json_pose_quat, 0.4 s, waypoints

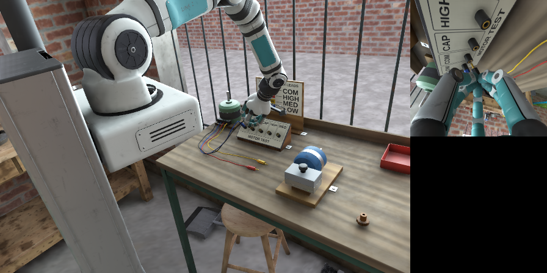R 609 287 108, -13 51 -85, -93 23 28, 9, tips 0 -12 145, 9 -4 144, 9 9 145, -9 9 145, -9 -4 144. Base. Camera -92 -560 663, 43 77 -48, 82 -56 -15
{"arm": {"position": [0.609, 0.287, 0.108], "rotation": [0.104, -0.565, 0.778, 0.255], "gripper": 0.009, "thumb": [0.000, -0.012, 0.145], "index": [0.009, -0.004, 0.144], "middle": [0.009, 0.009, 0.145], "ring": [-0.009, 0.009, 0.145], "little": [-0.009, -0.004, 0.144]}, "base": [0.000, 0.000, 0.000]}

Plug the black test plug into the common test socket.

{"arm": {"position": [0.613, 0.289, 0.103], "gripper": 0.000, "thumb": [0.000, -0.009, 0.143], "index": [0.006, -0.002, 0.142], "middle": [0.003, 0.004, 0.142], "ring": [-0.003, 0.004, 0.142], "little": [-0.005, -0.002, 0.142]}}
